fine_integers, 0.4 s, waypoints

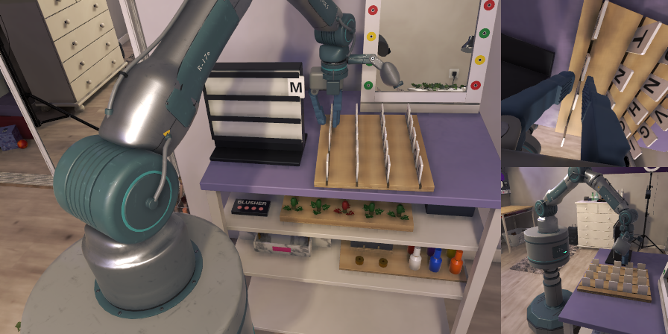R 688 25 67, 0 1 -100, 44 -90 -1, 18. Camera -179 -437 638, 60 54 -58, 61 -79 -11
68809,2492,6681,-30518,-7104,22,1800

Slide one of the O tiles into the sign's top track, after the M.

68724,2792,4443,-30512,-7120,-2,1800
